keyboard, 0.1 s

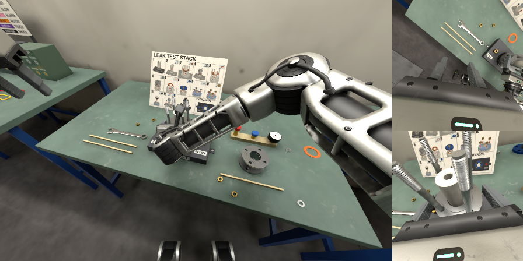R -63 351 381, 2 42 91, 100 0 -2, 110. L -392 157 283, -5 96 27, 98 0 19, 49. Base. Head 0 46. Camera 1279, 0 72 70, 100 0 0

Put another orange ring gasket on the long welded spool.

R> r2 s6
